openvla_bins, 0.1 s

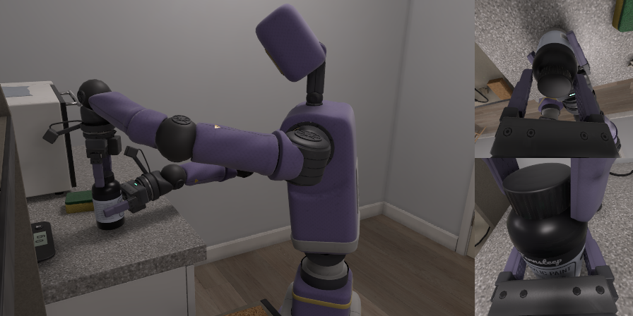R -298 108 888, -78 34 -52, -61 -26 75, 59. L -292 40 870, 0 95 32, -3 -32 95, 50. Camera 1315, 1 -95 -32

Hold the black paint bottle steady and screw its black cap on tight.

128 128 128 128 128 128 190 128 128 128 128 128 128 188
